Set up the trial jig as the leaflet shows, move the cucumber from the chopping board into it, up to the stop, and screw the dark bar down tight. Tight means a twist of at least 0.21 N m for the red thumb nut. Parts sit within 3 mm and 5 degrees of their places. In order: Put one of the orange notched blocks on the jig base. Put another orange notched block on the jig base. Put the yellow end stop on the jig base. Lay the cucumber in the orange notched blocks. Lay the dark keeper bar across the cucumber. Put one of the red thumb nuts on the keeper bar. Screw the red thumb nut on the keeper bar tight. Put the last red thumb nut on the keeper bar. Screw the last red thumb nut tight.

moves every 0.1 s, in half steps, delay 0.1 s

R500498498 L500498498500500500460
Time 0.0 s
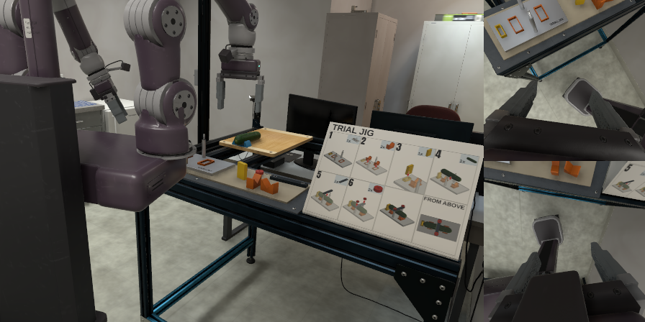C518 R499542490499600500597501474094e463452443 L406561538543590510527497404094e373457488

R512496504507504495500 L512502510502494498460
R533492510518508487500 L534508528507486495460
R551492512524512480500 L558512544511482494500
R562490514526516478500e491494490 L577516551513482494500
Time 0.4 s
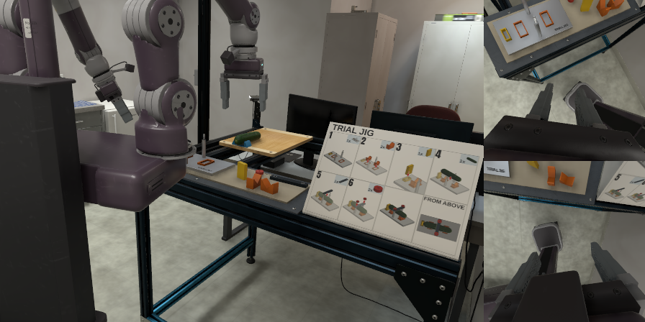C518 R502541492504600506596498471094e462452441 L409562541544589513532499405041e375458490

R569490513526516476500e493494495 L586518553511484494500
R571492510525516474500e495498495 L589518547512484492500
R564498505522514475500e496502497 L593518540512484492500
R551504500520512477500e502500502 L594518534512486492500
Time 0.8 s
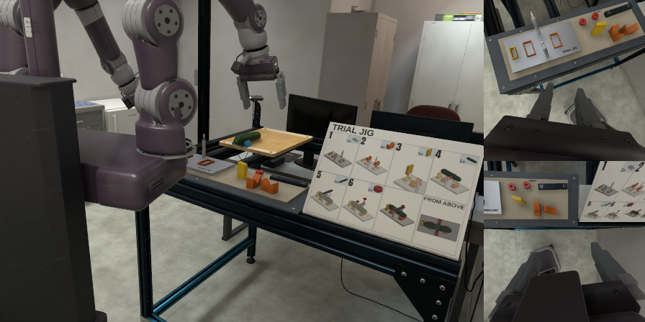C518 R519540495524594524590488457094e461451440 L430567553546585527545505411040e384463497

R533506499515508482500 L597518526512488492500
R512502498 L598520518510486489500
L598520510510486489500
R498498498 L599520502510488489500
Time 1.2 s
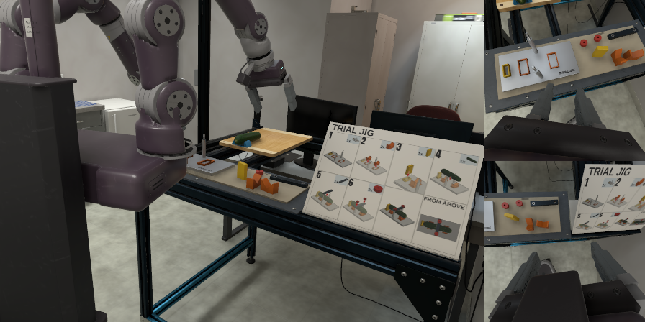C518 R525541495534589531586483452094e462451440 L452572559548579538554507416040e395473500

L597522492510488489500
L596526484510486489500
L592526473510486488500
L589528464510486488500
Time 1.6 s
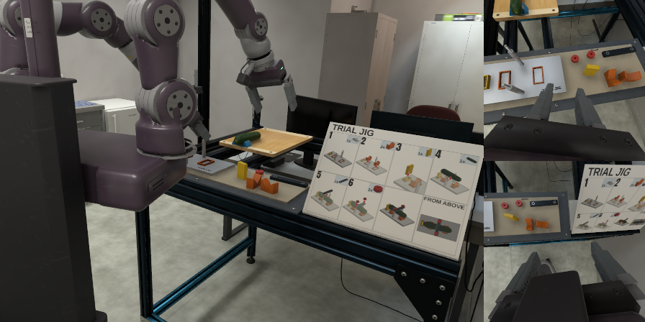C518 R525541495535589531586483452094e462451440 L474578557549574547562508422040e404489496

L585528455510486488500
Re498500500 L580530448509486485500e531586463
Re500500498 L574534443509484485500e538574464
Re500500502 L569538440509484485500e546566465
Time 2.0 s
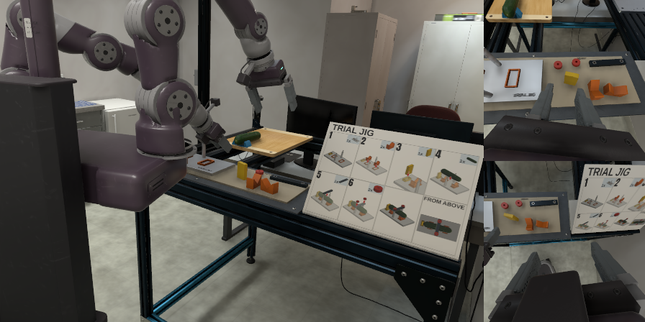C518 R525541495535589531586483452094e462451440 L492585547549567556571507430040e411508487

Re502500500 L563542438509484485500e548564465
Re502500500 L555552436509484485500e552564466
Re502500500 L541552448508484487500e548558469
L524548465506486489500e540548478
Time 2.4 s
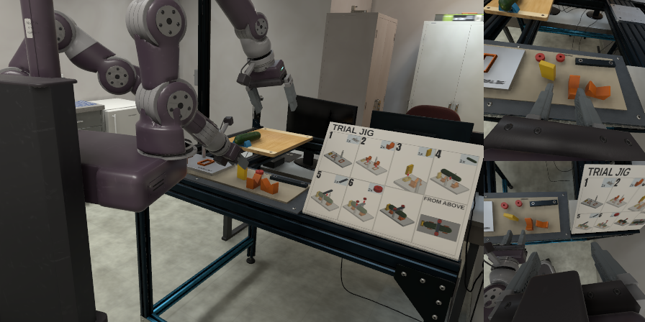C518 R525541495535589531586483452094e462451440 L505596534547559566580503440040e422521480

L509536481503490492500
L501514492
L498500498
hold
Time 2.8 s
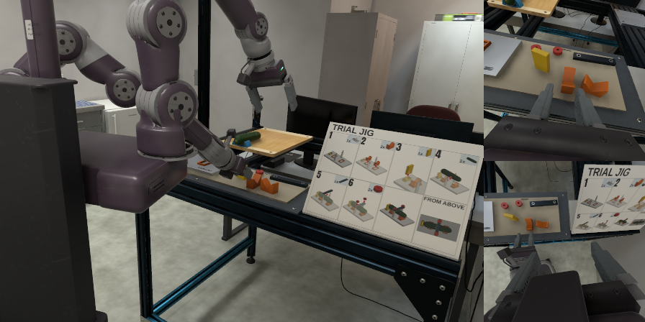C518 R525541495535589531586483452094e461451440 L508602531545556570584501445040e427529477

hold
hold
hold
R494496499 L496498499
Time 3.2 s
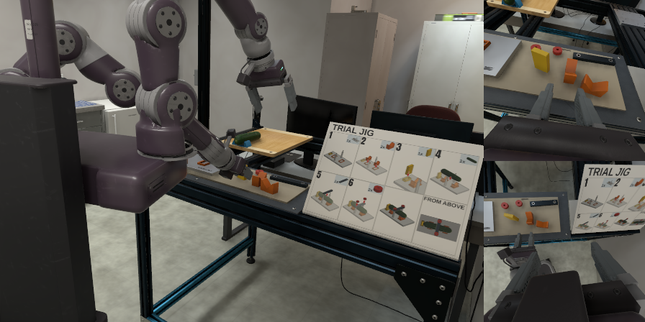C518 R525541495535589531586483452094e461451440 L508602531545556569584501445040e427529477

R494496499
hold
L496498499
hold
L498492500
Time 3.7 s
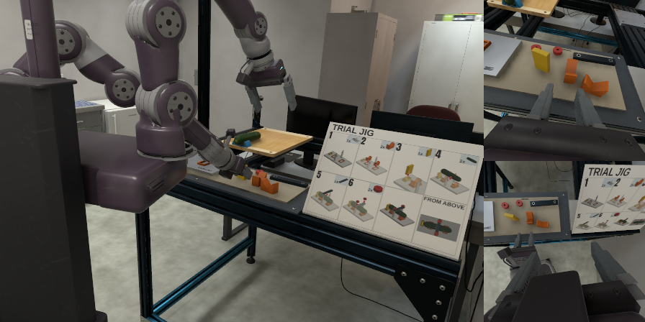C518 R525541495535589531586483452094e461451440 L508602531545556569584501445040e427529477

L498466498
L496448497
L496460499
hold
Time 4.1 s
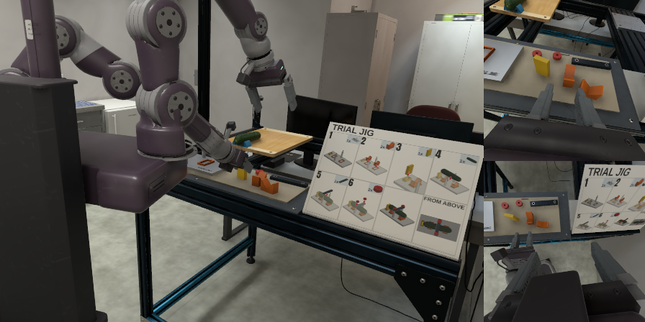C518 R525541495534589531586483452094e461451440 L508596531545556569584500445040e426524477

hold
hold
B500500499
B499497493
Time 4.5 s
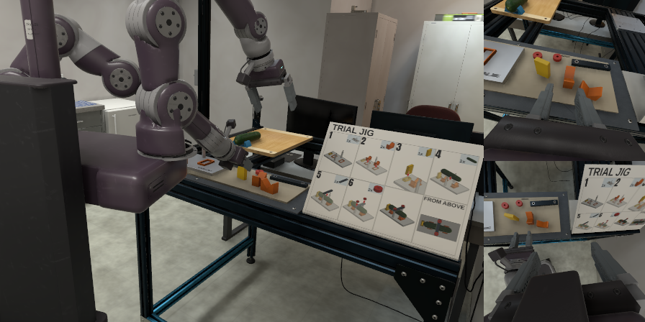C518 R525541495535589531586483452094e461451440 L507594531545556569584501445040e426523477

B498493481
B496489468
L503498494 B495485457
B494482447
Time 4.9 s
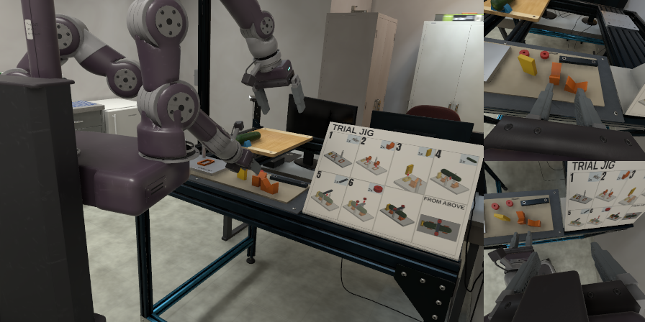C518 R529540488536589529583483447094e464451436 L514594524549556567581500441040e430523475

B492479438
B491476431
B491474427
B490474425
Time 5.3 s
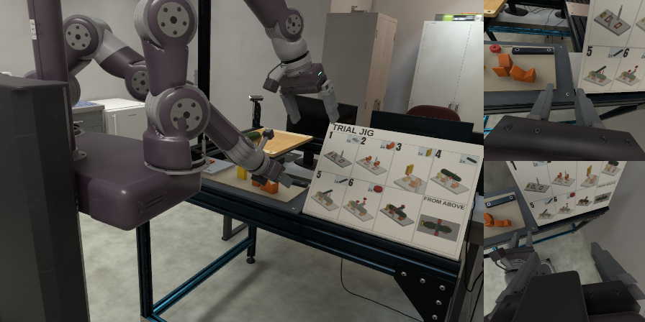C518 R545541459541589522572483433094e470451420 L536594498560556557568501427040e445523465

B490474424
B491475426
B491476431
B492478437
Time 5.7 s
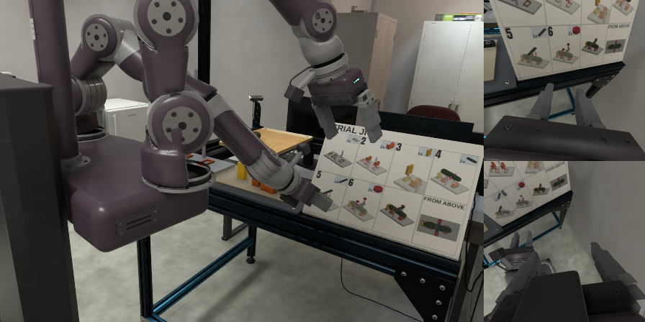C518 R557541416545589511553483417094e474451400 L558594456572556540548501412040e459522449

B493481445
B494485455
B496489467
B498493479
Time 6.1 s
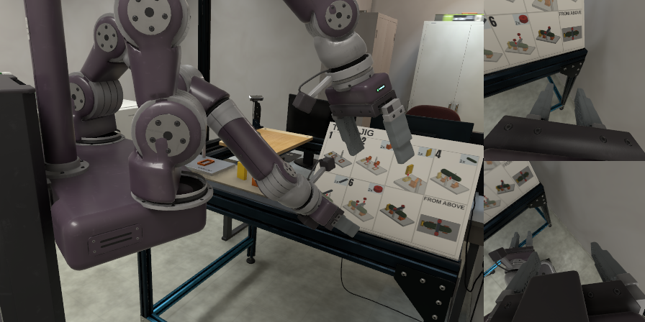C518 R558541389546589504540483410094e474451385 L566594428578556529534501406040e468522436

B499497491
hold
hold
hold
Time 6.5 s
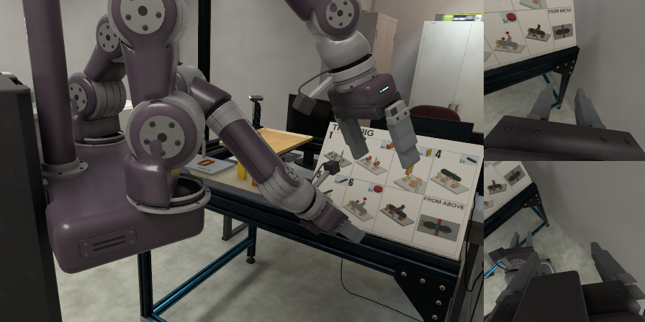C518 R558541385546589503537483409094e473451381 L567594424579556526531501405040e469522432

hold
hold
hold
hold
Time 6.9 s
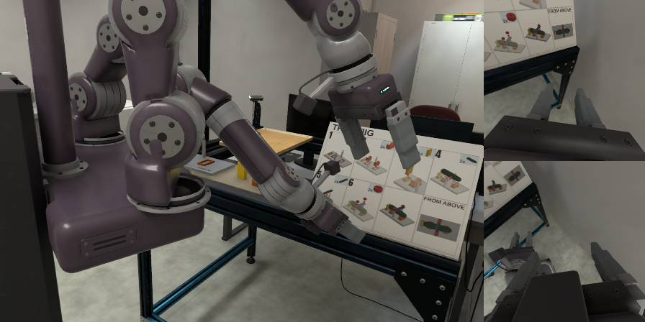C518 R558541385546589503537483409094e474451381 L567594423578556526531501405040e469523432

hold
L467496525503494492528
L437494548507488485500
Re500500500 L419490560507482483500e458478511
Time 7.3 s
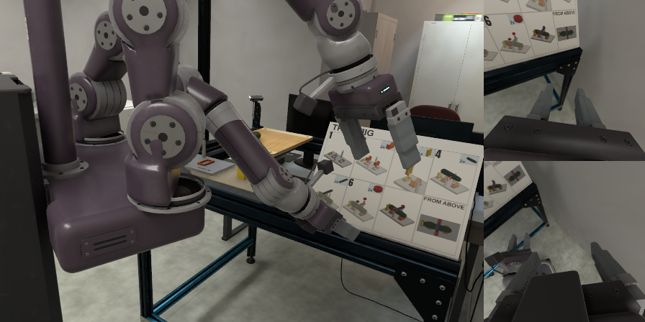C518 R558541385546589503538483409094e474451381 L562594427579553529534501406054e467522433

Re498500500 L411486562507476485500e469462501
Re498500500 L408484564506472491500e478456496
Re498500500 L408486568505468495500e487452496
Re500502500 L411488574502466502500e496448497
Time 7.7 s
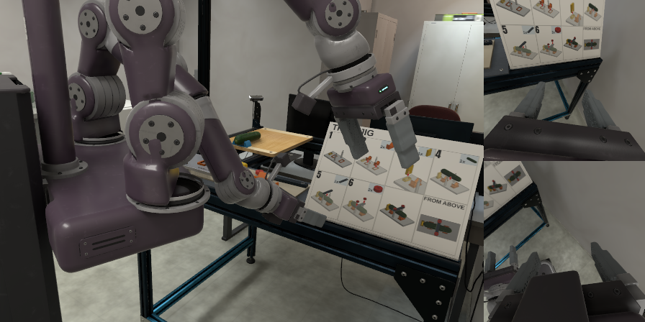C518 R558541385546589503537483409094e474451381 L544592440577545544550500413068e459515435

Re498502498 L417490582497464508500e499448508
Re498502498 L432494592494468509500e505452521
Re496500499 L445496600492472511500e504458535
L460498605490478511500
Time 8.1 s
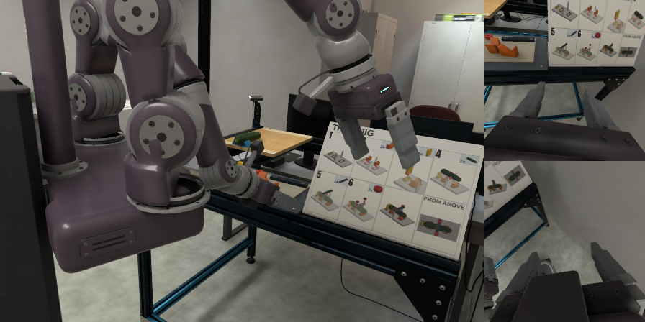C518 R558541385546589503537483409094e473452381 L528591458563551559568500427068e458504437

L476500606490486509500
L488502608493492507500
Re500500502 L494504607495496505500e508486560
L499506605495500505500
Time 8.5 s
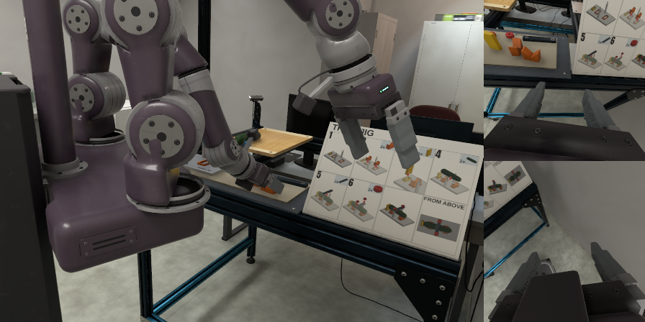C518 R558541385546589503538483409094e473452381 L524591481555558560574500433068e457499449

L501506604495502503500
L503508604498504502500
L503512604498506502500
L501516602498506502500e502518563
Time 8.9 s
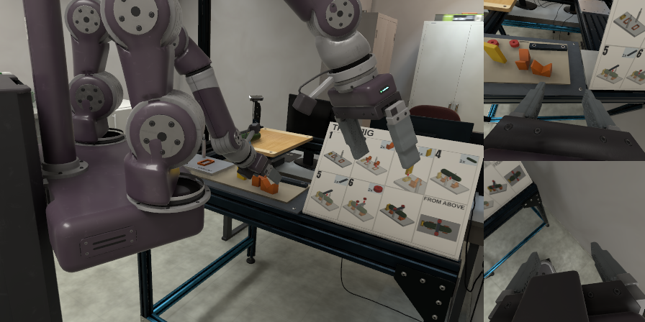C518 R558541385546589503538483409094e473452381 L525593504555561557572500431068e458499462

L498524595498508502500e506520560
Re502496500 L498532575498508500500e502532549
L498534550498506500500
L496520524
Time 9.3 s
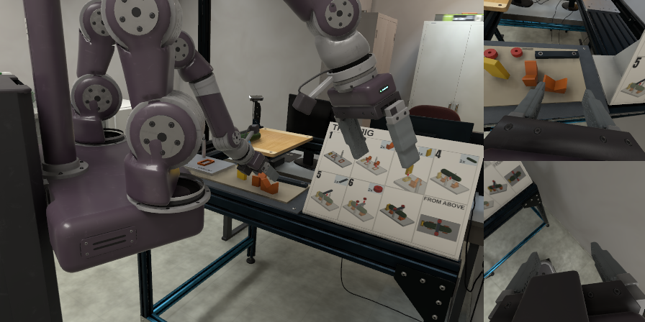C518 R558540385546589503537483409094e473452381 L526599522557563553568500427068e458504475

hold
hold
hold
hold
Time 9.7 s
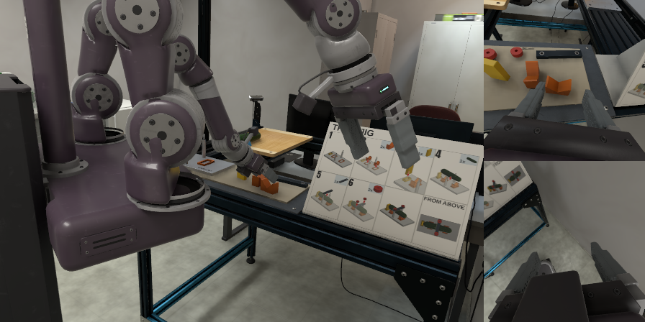C518 R558541385546589503537483409094e474451381 L525601524557563553568500427068e458507477

hold
L499514516500496500500
L503530531500494500500
L509534532
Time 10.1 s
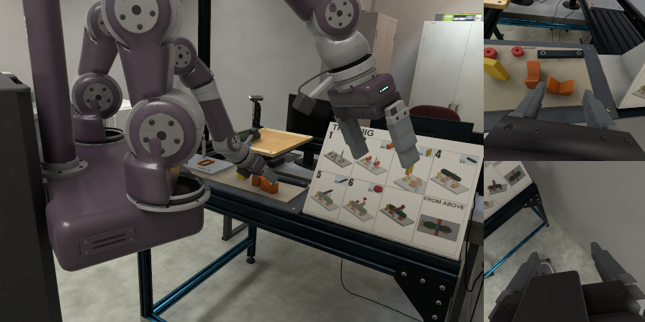C518 R558541385546589503537483409094e474451381 L525603526556563554569500428068e459508478

L514532525502498500500
L515528519
L514522514
L507512507
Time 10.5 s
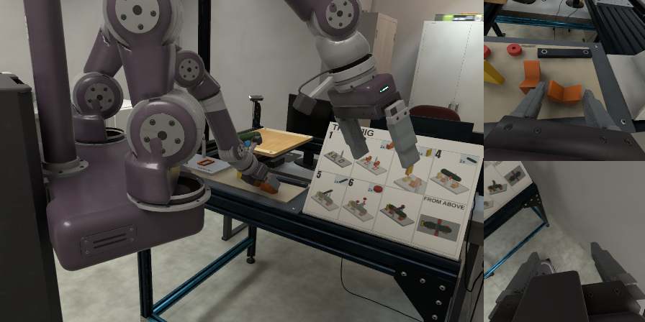C518 R558541385546589503537483409094e474451381 L529610531555563555570501429068e463515481

L502502502
hold
L498498500
L498498500500500500460
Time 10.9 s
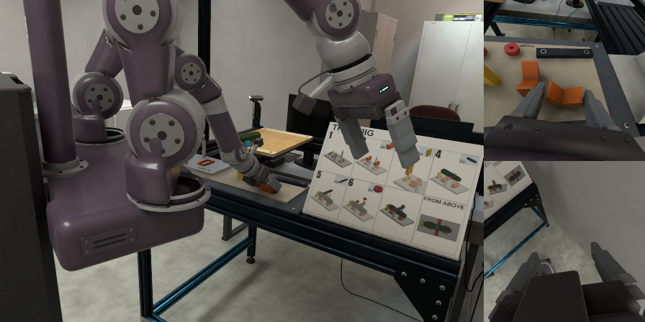C518 R558541385546589503537483409094e474451381 L530611532555563555570501429068e464518482

L498498500500500500460
L498498500500500500460
L498498500500500500490
L498494500500500500490
L498468500500498500490
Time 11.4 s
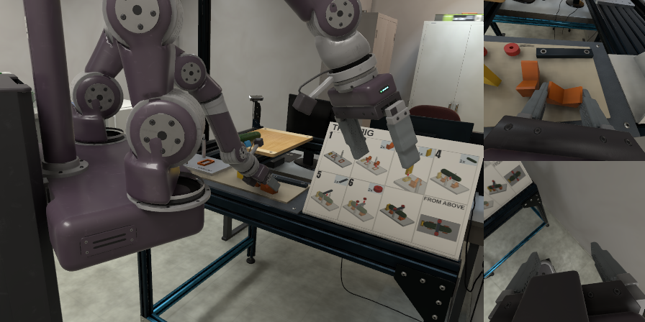C518 R558541385546589503537483409094e474451381 L530611532555563555570501429055e464518482

L498438502500496500500
L496416512500488500500
L497408528500478500500
L497420544500470500500
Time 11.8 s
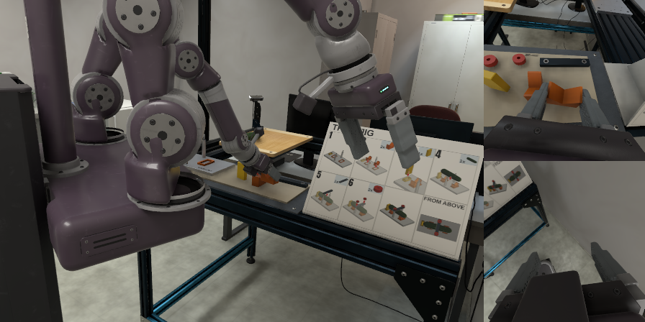C518 R558541385546589503537483409094e474451381 L530600533553563557573500432055e462508481

L496438558500464502500
L493454564500462502500
L489468563500460502500
L484476562502460500500
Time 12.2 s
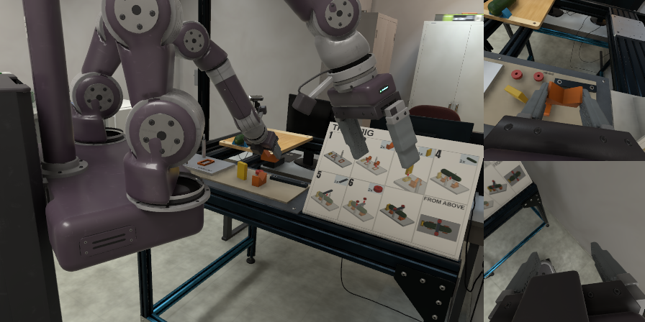C518 R558541385546589503537483409094e474451381 L530586545538563567587500451055e466498484

L480482560502462500500
L476488559500462500500
L472492558500462500500
L467496553500462502500
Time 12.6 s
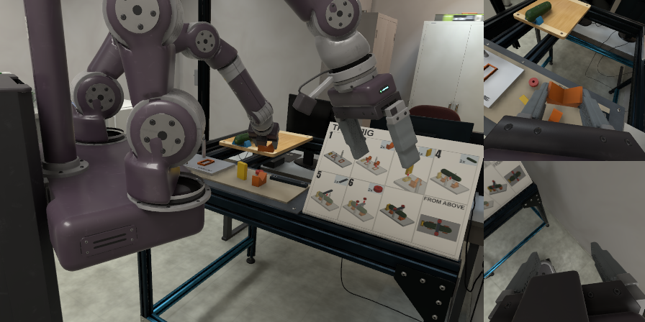C518 R558541385546589503537483409094e474451381 L527582558518563575597500477055e472499489

L462498548502462502500
L458502544502462500500
L455504539502462500500
L450506534500462500500
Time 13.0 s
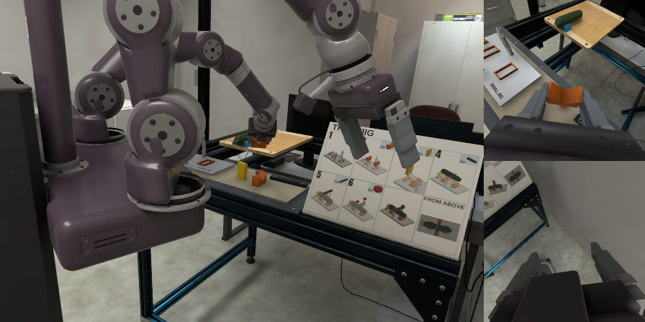C518 R558541385546589503537483409094e473451381 L519582570495563577600500506055e475504494

L446508530500462500500
L443510523502462500500
L440512518502462500500
L439516512502464500500
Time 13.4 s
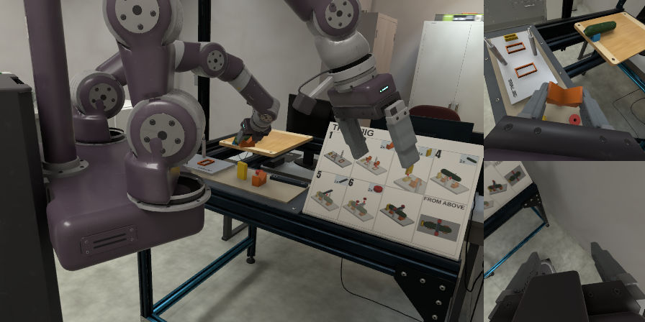C518 R558541385546589503537483409094e473451381 L508584577474563573594500534055e476511500

L436518508500464502500
L437520504500462502500
L437524500502462500500
L440530496502462500500
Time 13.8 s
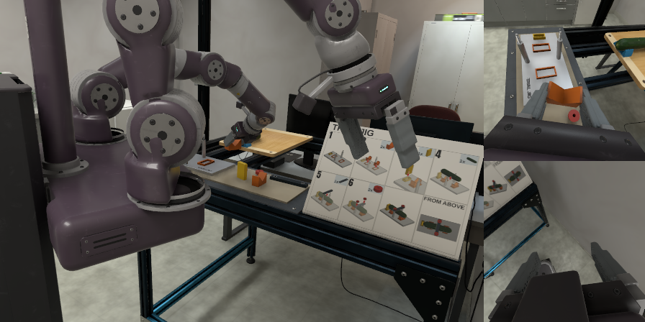C518 R558541385546589503537483409094e473451381 L495589579454563562581501559055e475518505

L442534494500464502500
L457536493500470502500
L471532493500478500500
L487520496
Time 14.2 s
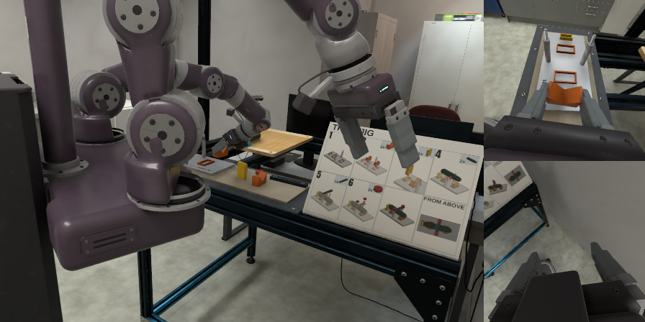C518 R558541385546589503537483409094e473451381 L484595579440563550565501576055e474527509

hold
L498498498502500500500
hold
L498498498500500500500
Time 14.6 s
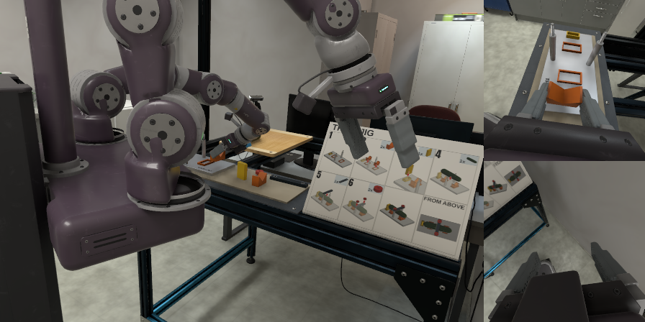C518 R558541385546589503537483409094e473451381 L481599578437563546559500581055e474531510

L495500503
L480504521498498500500
L463510538
L454514547498498500500
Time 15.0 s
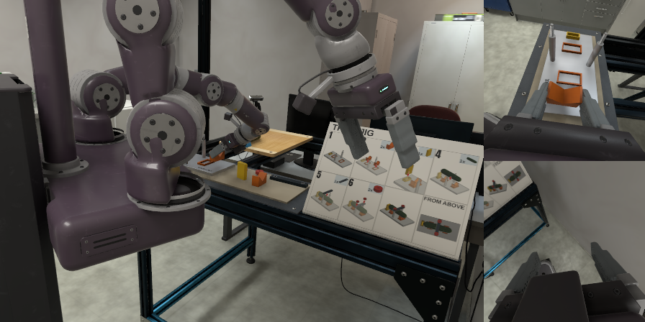C518 R558541385546589503537483409094e473451381 L480600580437563545558501581055e473532511

L454514547
L463518538500498500500
L475522526
L488524512
